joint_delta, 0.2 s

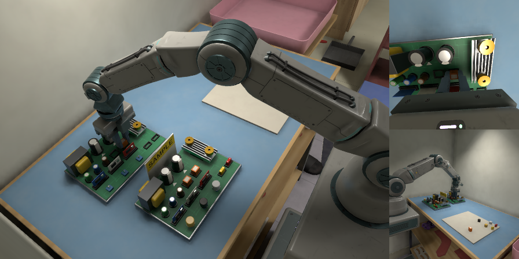R joints -11 58 2 63 -2 58 17, 706 142 40, 0 0 -100, -6 -100 0, 19. Torso joints 457. Base. Camera 164 503 774, 39 -52 -76, -84 -54 -6

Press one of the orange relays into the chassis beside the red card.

R500499500498500504499482 B500500500
